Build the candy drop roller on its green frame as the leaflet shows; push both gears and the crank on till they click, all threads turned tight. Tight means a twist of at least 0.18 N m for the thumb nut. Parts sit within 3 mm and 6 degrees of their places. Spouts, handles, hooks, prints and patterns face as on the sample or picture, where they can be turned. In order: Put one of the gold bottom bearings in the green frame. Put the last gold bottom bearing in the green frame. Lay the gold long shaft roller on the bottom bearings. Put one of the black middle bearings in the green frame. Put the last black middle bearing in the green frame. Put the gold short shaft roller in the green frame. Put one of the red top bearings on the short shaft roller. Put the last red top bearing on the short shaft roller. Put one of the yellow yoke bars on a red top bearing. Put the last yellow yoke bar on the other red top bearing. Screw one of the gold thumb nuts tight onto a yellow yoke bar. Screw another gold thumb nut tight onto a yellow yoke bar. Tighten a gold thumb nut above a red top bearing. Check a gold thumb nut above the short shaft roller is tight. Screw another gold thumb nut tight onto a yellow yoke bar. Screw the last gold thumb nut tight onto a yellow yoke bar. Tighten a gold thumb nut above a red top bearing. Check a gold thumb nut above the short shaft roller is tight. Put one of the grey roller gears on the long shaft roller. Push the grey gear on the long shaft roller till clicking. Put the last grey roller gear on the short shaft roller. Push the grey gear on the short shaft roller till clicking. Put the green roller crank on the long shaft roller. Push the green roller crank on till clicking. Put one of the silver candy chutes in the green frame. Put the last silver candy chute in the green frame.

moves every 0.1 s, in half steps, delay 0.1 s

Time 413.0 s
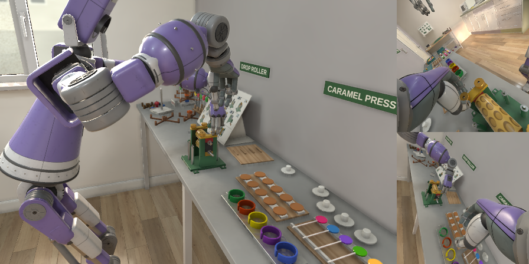C521 R514551442500600500550500587034t515522624i523571625m506572625r490540566e452533378 L517607536500600499489501599017t519469624i523435625m506437624r490457556e447549576

L499500498500510500500t492471487
hold
hold
Lt496476491i499512496m500509496
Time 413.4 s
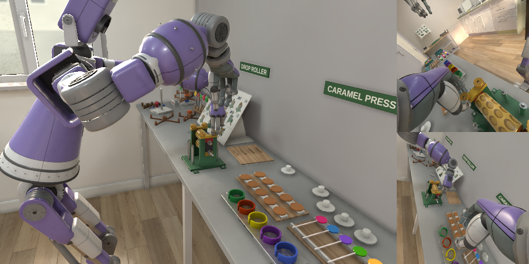C521 R514551442500600500550500587034t515522624i523571625m506572625r490540566e452533378 L517607536500600499493501600018t519469624i523435625m505437624r490457556e448549574

Lt497491497i500505499m500504499
Lt500501500i500499500m500499500
hold
L498500501t499501500i500498500m500498500
Lt499501500i500498500m500498500
Lt498505500i500495500m500495500r500501501
Lt497507500m501494500r500502505
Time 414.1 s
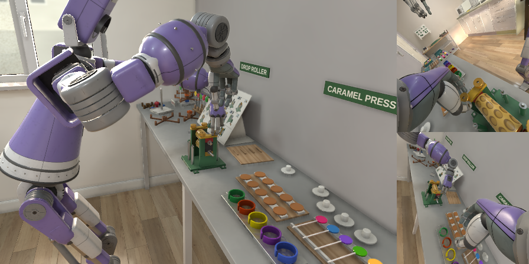C521 R514551442500600500550500587034t515522624i523571625m506572625r490540566e452533378 L516606536500600499494501600023t519472624i524433625m505434625r490457556e448549574

Lt497505500i500498500r500501505
Lr500501505
Lt498500500r500501505
Lr500501505
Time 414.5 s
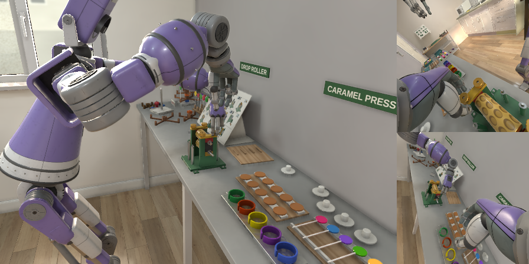C521 R514551442500600500550500587034t515522624i523571625m506572625r490540566e452533378 L516607536500600499494501600034t516478624i523429625m506429625r490458561e448549574

L500496500
L500482500
L500468500500496500500
L495470498500482500500
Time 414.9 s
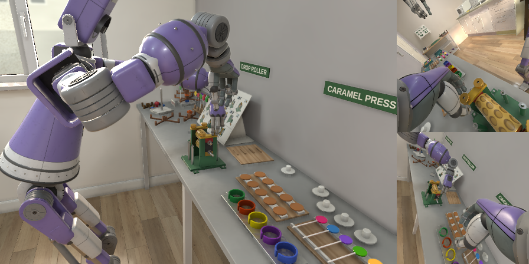C521 R514551442500600500550500587034t515522624i523571625m506572625r490540566e452533378 L516605536500600499494501600033t515478624i523429625m506428625r490460566e448549574

L487482494500466500500
L478494493502446499500e453474569
L473498491502432499500e447462569
L469500490500428500500e451446557
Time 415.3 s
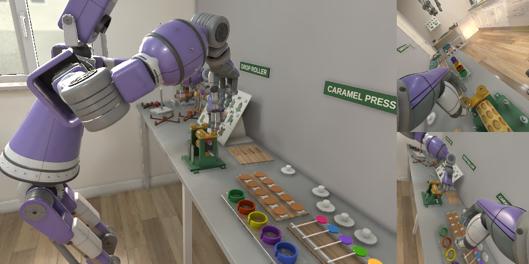C521 R514551442500600500550500587034t515522624i523571625m506572625r490540566e452533378 L514601535500600500472500596033t515477624i523429625m506428625r490459566e442545583

L470498488498430501500e463434537
L474498486498432501500
L474500486498434501500
L475498490498438501500e489448500
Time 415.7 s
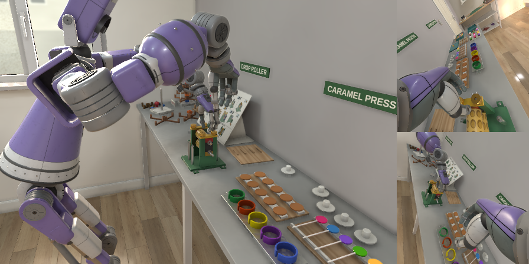C521 R514552442499600500550500587034t515522624i523571625m506572625r490540566e452533378 L508601533500600501430499571033t515477624i523429625m506428625r490459566e435532592

L478504491498448501500e491490505
L485512493499456498500e500520504
L492522496499470498500
L497528499
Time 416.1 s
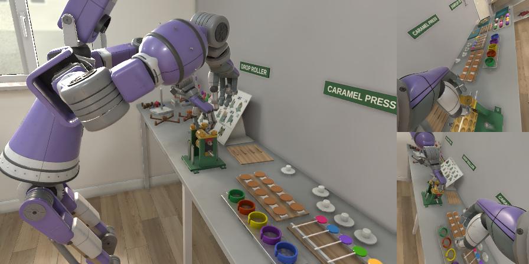C521 R514551442500600500550500587034t515522624i523571625m506572625r490540566e452533378 L504602532500600500409500541033t515477624i523429625m506428625r490459566e433527592

L500522500
L500514500
L500504500
hold
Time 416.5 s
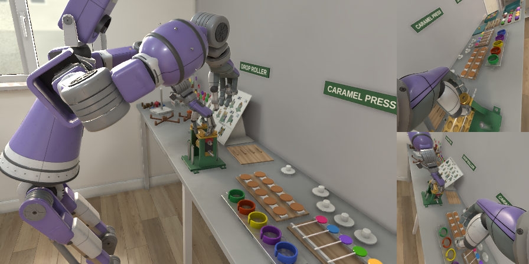C521 R514551442500600500550500587034t515522624i523571625m506572625r490540566e452533378 L503606531500600500406500535033t515477624i523429625m506428625r490459566e433531593

hold
hold
L502500499500502500500t500498500i500501500m500502500
L504500499500504500500t500492500i500507500m500507500
L504500499500506500500t500495501i500505501m500505501
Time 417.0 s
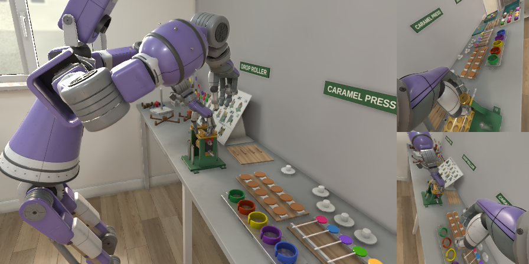C521 R514551442500600500550500587034t515522624i523571625m506572625r490540566e452533378 L504606531500600500407500536031t515476624i523430625m506430625r490459566e434531593

L502500499500508500500t501492498i500503499m500503499r500500499
L500500500500508500500t502482494i499506498m500506497r500500497
L500500500500508500500t503471489i498512496m499511495
Lt503471488i498512496m499511495r500500497
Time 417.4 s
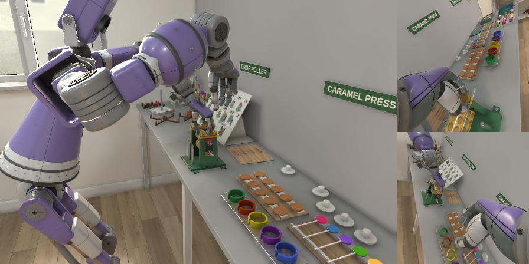C521 R514551442500600500550500587034t515522624i523571625m506572625r490540566e452533378 L504607531500600500409500541020t516470623i523435624m506435624r490459564e434531592

L504498499500502500500t503470488i498514495m500512495r500500497
L504498499500508500500m500512496
L504498499500518500500r500500497
L502498499500528500500i499514496
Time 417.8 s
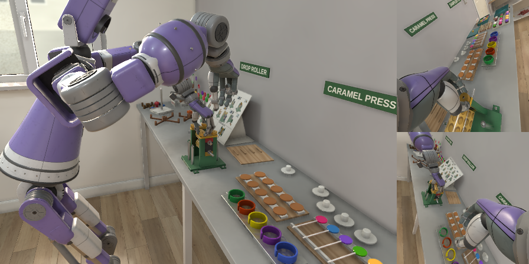C521 R514551442500600500550500587034t515522624i523571625m506572625r490540566e452533378 L504606531500600500411500545018t516470624i523436624m506437624r490459561e434530592

L502500499500534500500r500499497
L502500499500538500500e500502500
L501500497500540500500
L501500497500538500500t497470487r500499498
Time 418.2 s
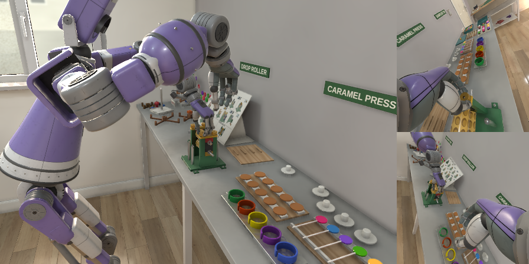C521 R514551442500600500550500587034t515522624i523571625m506572625r490540566e452533378 L504606532500600501424499565017t520469624i524436625m505438624r490458557e433530593

L500498496498536501500
L499498496498530501500
L499498496500522500500t493471487i498516494r500499500
L499500498500494500500
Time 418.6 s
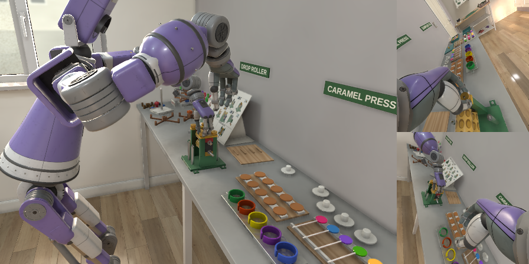C521 R514551442500600500550500587034t515522624i523571625m506572625r490540566e452533378 L504606532500600500440500580016t522468623i524435625m505439624r490458556e434536593

Lt491472488
hold
hold
hold
L502500499500514500500t491471488i497515495
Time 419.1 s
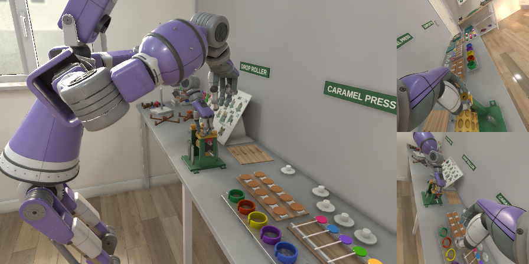C521 R514551442500600500550500587034t515522624i523571625m506572625r490540566e452533378 L504606532500600500436500577016t521469624i525436625m505439624r490457556e433536593

L502500499500522500500
L502500499500518500500t490471488
hold
L501500497500504500500t489472487
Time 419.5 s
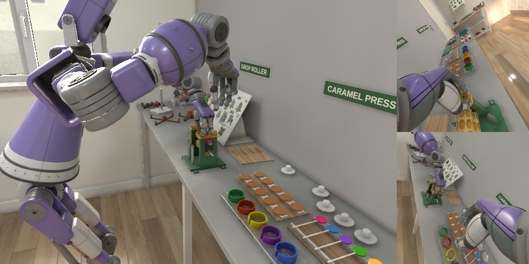C521 R514551442500600500550500587034t515522624i523571625m506572625r490540566e452533378 L504606532500600500443500583016t521468624i525436625m505439624r490457556e434538593

hold
Lt488472487
L500500500500500500500
Lt487472487
